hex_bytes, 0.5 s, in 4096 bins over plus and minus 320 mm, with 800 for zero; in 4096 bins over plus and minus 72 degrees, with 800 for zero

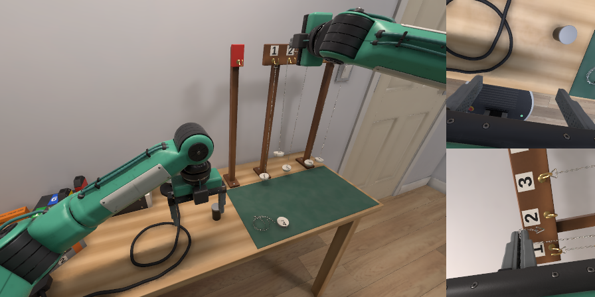R 208 4 634, -14 3 99, 0 100 -3, 2. L -62 394 352, 0 100 0, 94 0 35, 110. Camera 527, 0 49 87, 100 0 0

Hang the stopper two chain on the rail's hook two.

81B843863800800800F68800800800800800800000
